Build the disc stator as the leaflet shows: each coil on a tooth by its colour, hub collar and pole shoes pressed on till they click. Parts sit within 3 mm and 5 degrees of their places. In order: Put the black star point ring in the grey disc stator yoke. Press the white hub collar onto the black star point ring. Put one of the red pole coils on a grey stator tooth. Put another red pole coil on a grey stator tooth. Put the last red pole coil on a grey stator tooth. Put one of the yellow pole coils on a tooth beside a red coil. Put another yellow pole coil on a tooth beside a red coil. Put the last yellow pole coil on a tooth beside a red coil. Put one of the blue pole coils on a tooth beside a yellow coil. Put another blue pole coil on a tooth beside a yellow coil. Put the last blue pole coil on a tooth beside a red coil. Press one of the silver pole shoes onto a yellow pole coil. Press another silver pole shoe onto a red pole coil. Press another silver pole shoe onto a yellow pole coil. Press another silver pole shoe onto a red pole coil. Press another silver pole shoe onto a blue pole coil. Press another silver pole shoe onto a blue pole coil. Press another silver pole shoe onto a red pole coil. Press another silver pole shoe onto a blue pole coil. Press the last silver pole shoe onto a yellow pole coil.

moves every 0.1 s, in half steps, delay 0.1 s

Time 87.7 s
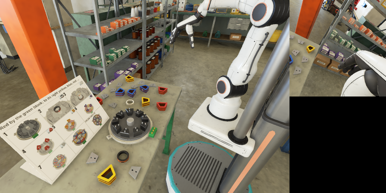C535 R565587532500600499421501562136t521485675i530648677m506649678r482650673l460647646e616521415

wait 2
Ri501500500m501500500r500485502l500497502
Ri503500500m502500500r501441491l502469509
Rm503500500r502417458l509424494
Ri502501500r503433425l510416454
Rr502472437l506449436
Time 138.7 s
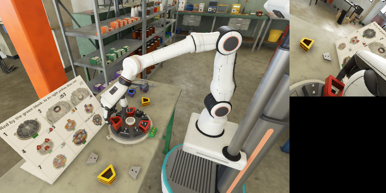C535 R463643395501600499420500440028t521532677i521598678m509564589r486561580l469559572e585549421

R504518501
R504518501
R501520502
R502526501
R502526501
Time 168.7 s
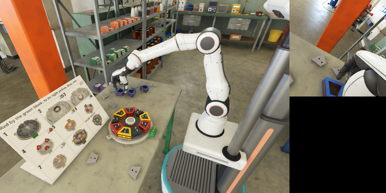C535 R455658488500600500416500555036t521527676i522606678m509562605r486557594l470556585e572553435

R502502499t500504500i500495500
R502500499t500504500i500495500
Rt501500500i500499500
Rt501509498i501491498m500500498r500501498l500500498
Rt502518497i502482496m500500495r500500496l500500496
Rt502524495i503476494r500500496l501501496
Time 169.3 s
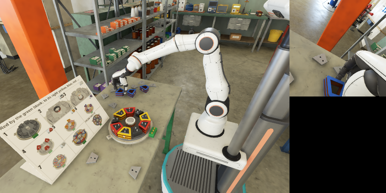C535 R455659488500600500416500555029t521531676i522601678m509562604r486557592l470556583e572553435

Rm500500495r500500496l501501496
R502496501t502524494i503475494m500500496r500500496l501501496
R502492499m500500496r500501496
R502482494m500500496r500501496l500501497
R503468484500498500500m500500496r500501496l500501497
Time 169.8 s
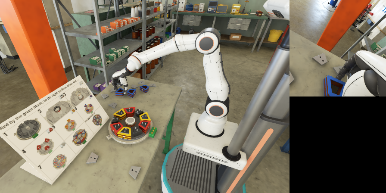C535 R455658488500600500416500555028t522532676i522601678m509562595r486558585l470557577e572553434

R503456455500494500500m500500496r499501496l500501497
R505450422500492500500m500501496r499501497l500501497
R504452397500490500500
R506458385500486500500m500502498r500502498
R507464381498486499500
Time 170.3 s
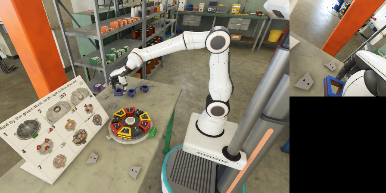C535 R456647469499600501413499549028t522532676i522601678m509563590r486559581l469559573e580550428

R506468378498486499500
R506474376498486499500
R506476376496486499500
R507480375496486499500
R506486376496486499500
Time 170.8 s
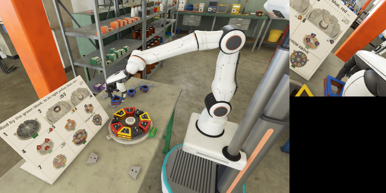C535 R458640432499600501407499536029t522532676i522601678m509564589r486560580l469559573e591548421

R506492385496486499500
R506500397498488499500
R505508430498492499500
R503514461496494499500
R502510486
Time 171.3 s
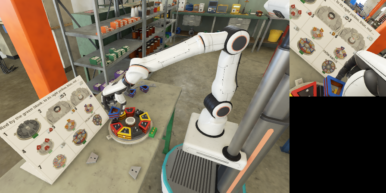C535 R459640410499600501404499528029t522532676i522601678m509564589r486560580l469559573e591548420

R501502498
hold
hold
hold
hold
hold
